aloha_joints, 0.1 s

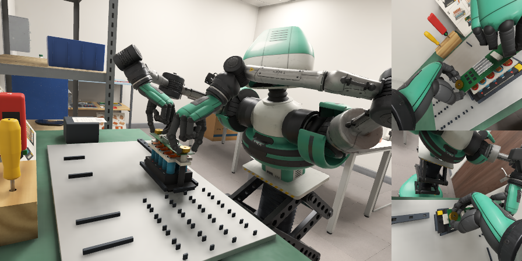R joints 119 28 -84 72 135 -107 -88, 510 -81 126, 0 0 -100, -80 60 0, 20, tips 14 28 125, 24 63 126, 7 64 125, -10 40 66, -21 39 60. L joints 147 46 -105 120 86 -73 68, 509 85 124, 0 1 -100, -99 13 0, 30, tips 16 -24 124, 24 -69 125, 6 -69 125, -10 -40 66, -22 -39 60. Torso joints 123. Base. Camera 821 587 313, -54 -81 -24, -84 52 13
[2.557, 0.802, -1.840, 2.093, 1.501, -1.281, 1.186, 0.31, 0.016, -0.024, 0.124, 0.024, -0.069, 0.125, 0.006, -0.069, 0.125, -0.010, -0.040, 0.066, -0.022, -0.039, 0.060, 2.083, 0.495, -1.466, 1.253, 2.359, -1.859, -1.533, 0.21, 0.014, 0.028, 0.125, 0.024, 0.063, 0.126, 0.007, 0.064, 0.125, -0.010, 0.040, 0.066, -0.021, 0.039, 0.060, 0.123, 0.000, 0.000, 0.000]

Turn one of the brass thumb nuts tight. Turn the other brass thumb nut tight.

[2.557, 0.802, -1.840, 2.093, 1.501, -1.281, 1.186, 0.31, 0.016, -0.024, 0.124, 0.023, -0.069, 0.126, 0.006, -0.069, 0.126, -0.010, -0.040, 0.066, -0.021, -0.039, 0.060, 2.081, 0.512, -1.464, 1.273, 2.358, -1.829, -1.493, 0.18, 0.015, 0.032, 0.123, 0.023, 0.061, 0.125, 0.007, 0.061, 0.125, -0.010, 0.040, 0.066, -0.021, 0.039, 0.060, 0.123, 0.000, 0.000, 0.000]
